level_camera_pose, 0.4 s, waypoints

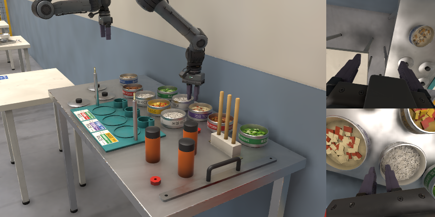R 143 520 1417, 0 100 0, -87 0 49, 24. L -352 324 1970, 0 100 0, 46 0 -89, 94. Base. Camera 583, 0 38 93, 100 0 0
R536630604500600500413500549024 L412581743500600500546500411094 B500500500

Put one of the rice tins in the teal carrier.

R536633604500600500413500549000
